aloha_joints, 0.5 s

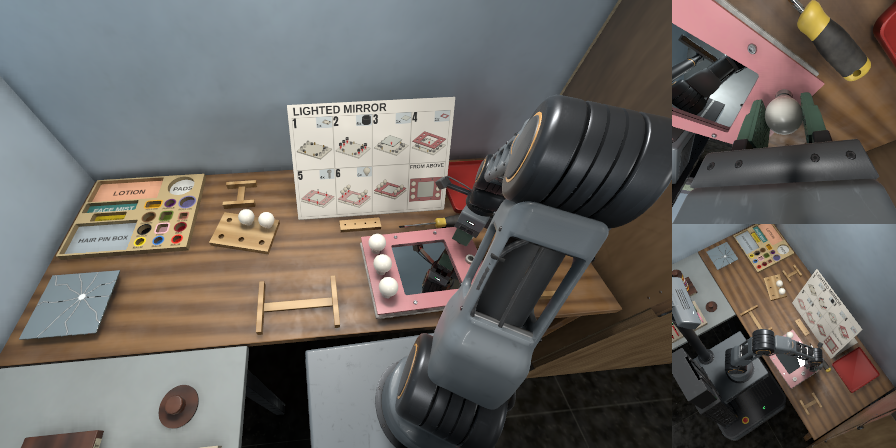R joints 32 22 117 0 41 -77, 398 -213 855, 0 0 -100, 70 -71 0, 40. Torso joints 435. Base. Head -7 53. Camera 13 157 1454, 60 -8 -80, -13 -99 0
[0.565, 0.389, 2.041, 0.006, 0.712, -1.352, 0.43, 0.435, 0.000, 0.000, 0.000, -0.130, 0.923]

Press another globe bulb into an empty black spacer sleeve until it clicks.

[0.565, 0.430, 2.039, 0.006, 0.676, -1.353, 0.35, 0.434, 0.000, 0.000, 0.000, -0.131, 0.923]
